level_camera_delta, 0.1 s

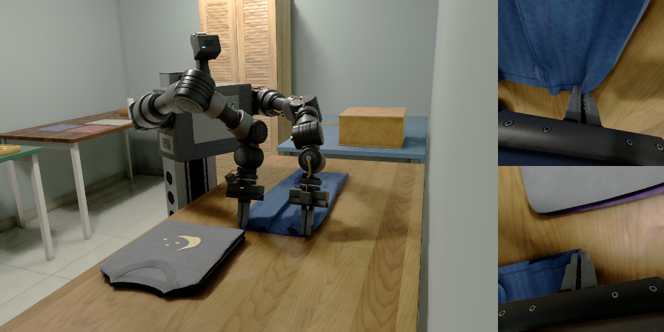R -40 509 1218, -13 94 -32, -92 0 39, 3. L 149 509 1138, -13 94 -33, 92 0 -39, 3. Base. Camera 527, -1 26 97, 100 4 0

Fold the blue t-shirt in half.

R501497499500500500497 L500498500500500500497 B500500500
